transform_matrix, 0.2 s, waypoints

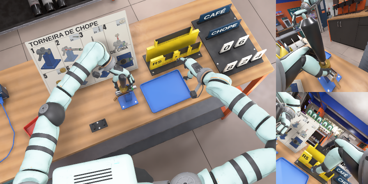R 526 -288 1079, 26 32 -91, 87 32 36, 40, tips 12 3 104, 13 76 105, 5 36 62. L 492 -52 995, -48 -1 -88, -2 100 0, 30, tips 16 -18 105, 18 -61 105, 4 -61 105. Base. Camera 18 -85 2197, 35 -2 -94, -5 -100 0
right matrix: -0.408 0.875 0.261 0.526 0.891 0.319 0.323 -0.288 0.199 0.365 -0.910 1.079; gripper: 0.040; thumb: 0.012 0.003 0.104; index: 0.013 0.076 0.105; middle: 0.005 0.036 0.062
left matrix: -0.877 -0.018 -0.481 0.492 -0.016 1.000 -0.009 -0.052 0.481 0.000 -0.877 0.995; gripper: 0.030; thumb: 0.016 -0.018 0.105; index: 0.018 -0.061 0.105; middle: 0.004 -0.061 0.105
base: 0.000 0.000 0.000

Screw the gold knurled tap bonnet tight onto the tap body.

right matrix: -0.408 0.875 0.261 0.527 0.891 0.320 0.322 -0.288 0.198 0.364 -0.910 1.078
left matrix: -0.877 -0.088 -0.473 0.492 -0.077 0.996 -0.041 -0.052 0.475 0.000 -0.880 0.995; gripper: 0.033; thumb: 0.015 -0.017 0.104; index: 0.018 -0.063 0.105; middle: 0.004 -0.064 0.105
